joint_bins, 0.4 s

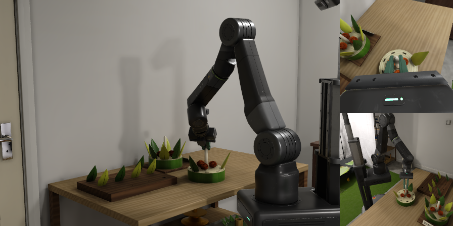R joints 57 32 100 112 -39 107, 227 -457 141, -27 -67 -70, -93 38 0, 13. Torso joints 450. Base. Camera 536 1431 533, -8 -99 -13, -100 8 -1

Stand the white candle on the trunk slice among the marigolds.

127 133 128 123 129 134 0 128 128 128 128
